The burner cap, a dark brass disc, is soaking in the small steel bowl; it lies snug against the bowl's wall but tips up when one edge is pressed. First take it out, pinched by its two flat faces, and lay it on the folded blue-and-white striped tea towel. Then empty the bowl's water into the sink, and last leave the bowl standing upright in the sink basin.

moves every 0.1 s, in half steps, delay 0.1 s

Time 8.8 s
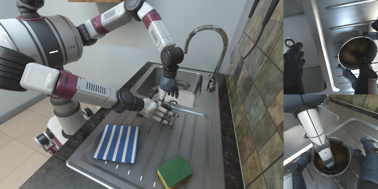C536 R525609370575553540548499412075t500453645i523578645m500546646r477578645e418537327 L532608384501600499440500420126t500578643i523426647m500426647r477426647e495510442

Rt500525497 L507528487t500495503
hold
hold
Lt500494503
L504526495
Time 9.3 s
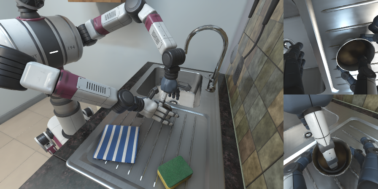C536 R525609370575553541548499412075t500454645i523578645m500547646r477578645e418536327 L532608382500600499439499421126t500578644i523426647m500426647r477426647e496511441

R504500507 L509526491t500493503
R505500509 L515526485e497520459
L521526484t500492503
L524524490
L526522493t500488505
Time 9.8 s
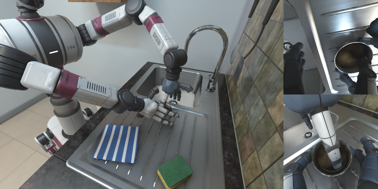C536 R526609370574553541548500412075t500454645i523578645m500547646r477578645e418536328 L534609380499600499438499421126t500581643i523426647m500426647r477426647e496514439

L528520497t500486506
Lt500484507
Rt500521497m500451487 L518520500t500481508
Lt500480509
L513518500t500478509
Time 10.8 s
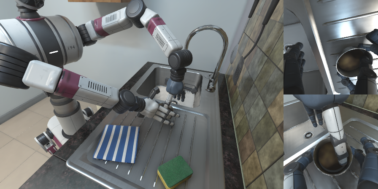C536 R527609370574553541549500413075t500456645i523578645m500549647r477578645e419536329 L539609379500600499437499422126t500582642i523426647m500426647r477426647e497517437

R494500501 L527522517t500470510
R494500497 L525524518t500469509
L520522517t500468510
hold
hold
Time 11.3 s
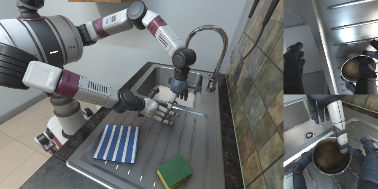C536 R526609371574553542549500413076t500454645i523578645m500548647r477578645e418536328 L543609381500600499439499421126t500579643i523426647m500426647r477426647e498518438

R498500496 L495510507
L480502506t500470509
Rt500525496m500453486 L470500507
R499500494 L465504511
Rt500530496m500457487 L464512518t500482504e495482503
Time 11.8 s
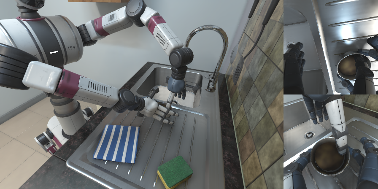C536 R526609372574553542549500413075t500450645i523578645m500543647r477578645e418536328 L539607381502600500441501419124t500568648i523426647m500426647r477426647e496514438

L467522524t500488502
L477530521t500492501
L483534515t500494501
L485536510t500495501
R505498493 L482536505t500497501
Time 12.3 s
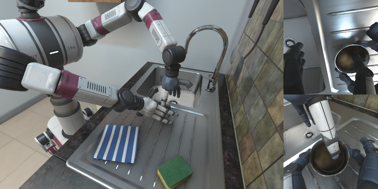C536 R525609372574553541548500413075t500449645i523578645m500542646r477578645e418537327 L534606383502600499443500418122t500565648i523426647m500426647r477426647e496510442

L480536501t500498501
R508498494 L482534500t500499501
L486532503t500499501
R507500496 Lt500500501
Lt500501500
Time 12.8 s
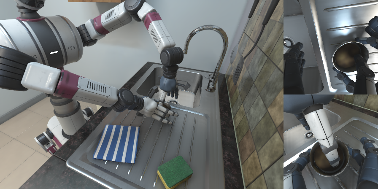C536 R525609372574553541548500412075t500449645i523578645m500542646r477578645e418537327 L531607382501600498443499418126t500570647i523426647m500426647r477426647e495510442

Lt500502499
L492530502t500502499
L494526497t500503499
L497524490t500504499
L498520488
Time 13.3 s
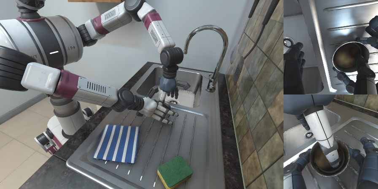C536 R525609372574553541548500412075t500449645i523578645m500542646r477578645e418537327 L531608382501600498442499418126t500572646i523426647m500426647r477426647e495510442

R508500498 L501518488t500503499
L500516491
Lt500504499
Lt500504498
Lt500505498
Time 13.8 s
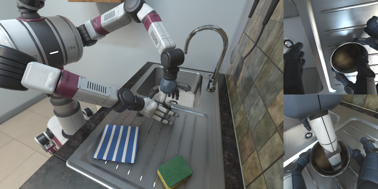C536 R526609371574553541548500412075t500450645i523578645m500543646r477578645e418537327 L532608380501600501441501419126t500573646i523426647m500426647r477426647e495511439

L497520499
R504500503 L497522508t500506497
L496524518
R503500501 L494524523t500505498
L491522525
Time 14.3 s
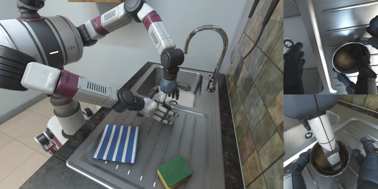C536 R526609371574553541548500412075t500450645i523578645m500542646r477578645e418537327 L532609381502600500442501419126t500578644i523426647m500426647r477426647e495510440

R504500498 L491520525t500499501
R503500496 L491520525t500494503
L491518527t500491504
Rm500460489 L494516528t500488506
L499516528t500485508
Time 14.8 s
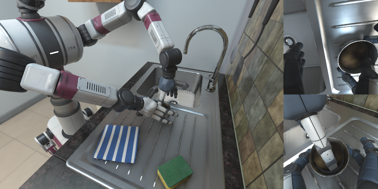C536 R525609372574553541548500412075t500448645i523578645m500541646r477578645e418537326 L531609386502600500443501418126t500587639i523426647m500426647r477426647e495508443

R505500493 L500516527t500481509
L500516522t500477511
Lt500474512
Lt500471513
Lt500468513
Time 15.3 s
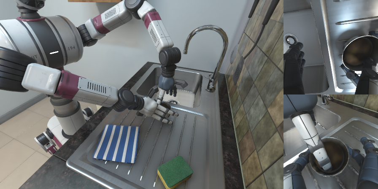C536 R525609372574553541548500412075t500448645i523578645m500541646r477578645e418537327 L531609389502600500443501418126t500589638i523426647m500426647r477426647e495508446

L499516512t500466513
L489512506t500465513e494496485
R503500489 L481508498t500465512e493494481
L485504497t500467511
L494506497
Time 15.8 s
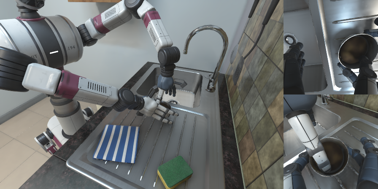C536 R526609373575553541548500412075t500448645i523578645m500541646r477578645e418537327 L529608388502600499443500418126t500578644i523426647m500426647r477426647e495507446

R503500487 L505510497t500479506
L512514501t500485504
L510520506t500488503
L507526510t500489502
L506528515t500491502
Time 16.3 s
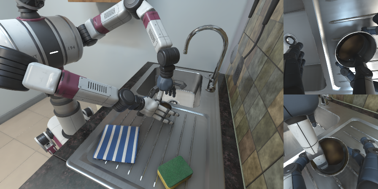C536 R526609372575553540548500412075t500448645i523578645m500542646r477578645e418537327 L529608386502600501441502420123t500567649i523426647m500426647r477426647e495507443

L504530516t500492502
L503528514t500491503
R498500492 Lt500491503
Lt500491503
hold
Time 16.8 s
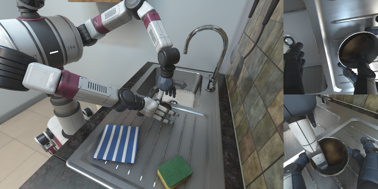C536 R526609372575553540548499412075t500448645i523578645m500542646r477578645e418537327 L529610388501600499441500419126t500573646i523426647m500426647r477426647e495508445

Lt500491504
R499500494 L506520515
L512518523
L518516527
L523516527
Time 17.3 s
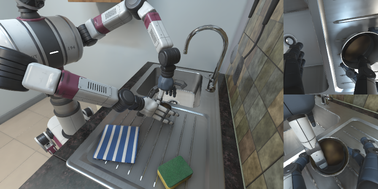C536 R526609372575553541548499412075t500448645i523578645m500542646r477578645e418537327 L530610389501600499441500419126t500579644i523426647m500426647r477426647e496508446

L525514523t500481507
R495500491 L528512519t500477509
L531512516t500472511
L532512510t500468512
R492502488m500458488 L535512507t500465513
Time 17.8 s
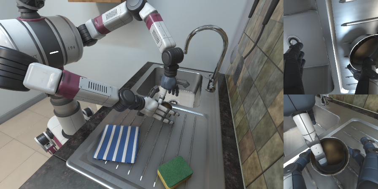C536 R527609372575553540548500412076t500449645i523578645m500543646r477578645e418537328 L534610392501600501439501421126t500590637i523426647m500426647r477426647e497510447

L532512506t500463514
R489500488 L526514507t500462514
Lt500460515
Lt500458515
Lt500457515
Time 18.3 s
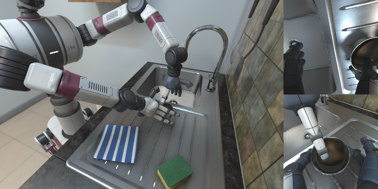C536 R527609372575553540547499412076t500451646i523578645m500545647r477578645e418537328 L537610391500600500437500422126t500589637i523426647m500426647r477426647e497512447

L516512510t500455515
R489500492 L506502503t500454515e495496482
L498490496e488484481
L497480495e486480478
R492498493 L504476498e489484483
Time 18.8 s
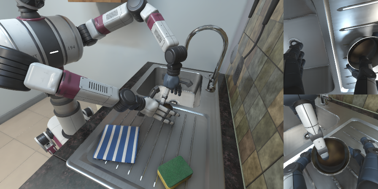C536 R527609372575553540547499412076t500451646i523578645m500544647r477578645e418537328 L537608390500600500438500422126t500581643i523426647m500426647r477426647e497510447

L522472504t500474506e495494491
L540472508t500483503
L552482509t500493501
L556492507t500512497
L545502508t500524494
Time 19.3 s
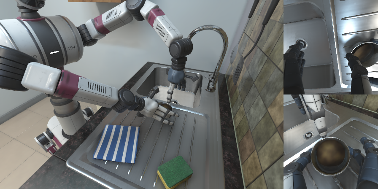C536 R526609371575553541548500412075t500451645i523578645m500544647r477578645e418537327 L543600390502600503440504420105t500549653i523426647m500426647r477426647e496510446

L530508509t500524493
L514508506t500517494
hold
Lt500505498
L500500500
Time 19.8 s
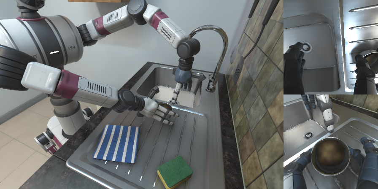C536 R526609371574553541548500412075t500451645i523578645m500544647r477578645e418536327 L550601392503600504441505420126t500573646i523426647m500426647r477426647e498514444

hold
L495506498
L487512497
L486512498
L487508496
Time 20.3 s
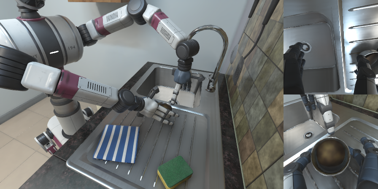C536 R526609371574553541548500412075t500451645i523578645m500544647r477578645e418536327 L549602392503600504441505420126t500576645i523426647m500426647r477426647e498514444

R500500500 L486506494
L485504492
L483500493
L480498492
L483496493t500505498
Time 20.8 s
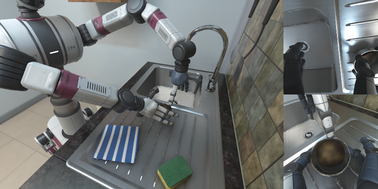C536 R526609371574553541548500412075t500451645i523578645m500544647r477578645e418536327 L546603390504600504441505419126t500572647i523426647m500426647r477426647e497512444

L484496495497502504500t500508497
L484494495495504507500t500510496
L484494495495504507500t500512495
L483496493493504508500t500513494
L480498492491504509500t500513494
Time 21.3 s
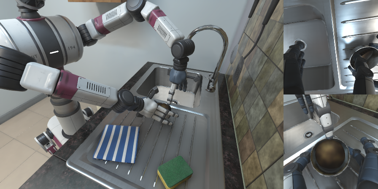C536 R525609371574553541548500412075t500451645i523578645m500543647r477578645e418536326 L543601389501600500442501419126t500569648i523426647m500426647r477426647e496510446

L480500492489502510500t500514493
L480502492488502508500t500513493
L482504491490502507500t500510495
L486504494492502506500e508512520
L483504493490502507500t500502499e508512520
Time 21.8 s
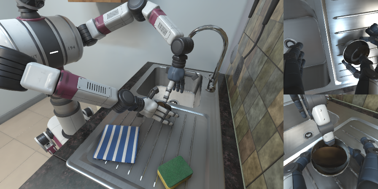C536 R526609371574553541548500412075t500451645i523578645m500544647r477578645e418536327 L538600387493599489442487420126t500582641i523426647m500426647r477426647e498511452

L484502495490500507500t500497502
L489500497t500493504
Lt500492504
Lt500493504
Lt500493503
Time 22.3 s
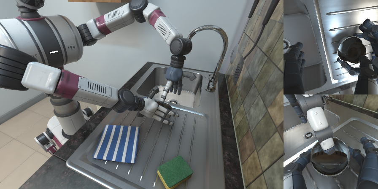C536 R526609371574553541548500412075t500451645i523578645m500544647r477578645e418536327 L535600386488598483442480421126t500581642i523426647m500426647r477426647e499512455

Rt500523498m500466493 Lt500493503
Rt500508500m500488499 L496502497
Rt500499500m500501500 L491500496t500492501i500504500m500504500r500504500
Rt500498500m500502500 L488492495t500486501i500512500m500512500r500512500
Rt500497500m500503500 L491484496i500512500m500512500r500512500
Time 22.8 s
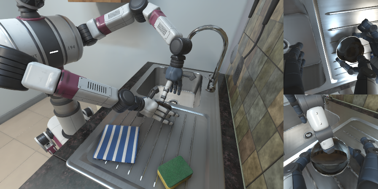C536 R526609371574553541548500412078t500449645i523578645m500545647r477578645e418537327 L534599386488598483443479421126t500576645i523427647m500427647r477427647e499512455

Rt500497500m500503500 L493486495500502500500t500489500i500511500m500511500r500511500
Rt500484501i500511494m500519500r500511494 L495492494t500493500i500511500m500511500r500511500
R495496498t500481501i500517491m500524500r500517491 L495498494t500494500i500511500m500511500r500511500
R488492495t500481500m500520500 L495500494t500494500i500511500m500511500r500511500
R478482489t500490499i500514490m500509499r500514490 L494500492t500494500i500511500m500511500r500511500
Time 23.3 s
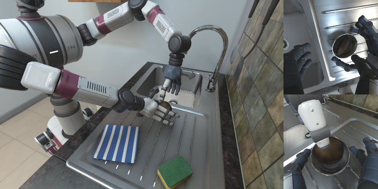C536 R526609371574553541548500412098t500440646i523582642m500556647r477582642e418536327 L533597384488598483442479421100t500561646i523443647m500443647r477443647e498510455

R470474486t500498499i500510493r500510493 L495498494t500493499i500511500m500511500r500511500
R465466480 L495498494t500492499i500511500m500511500r500511500
R459462478500500500500i500505496r500505496 L495498494501502497500t500491500i500512500m500512500r500512500
R452462473500502500500t500500499i500502498r500502498 L495498491499504494500t500490500i500512500m500512500r500512500
R446464469500506500500 L495496491498506492500t500489500i500512500m500512500r500512500
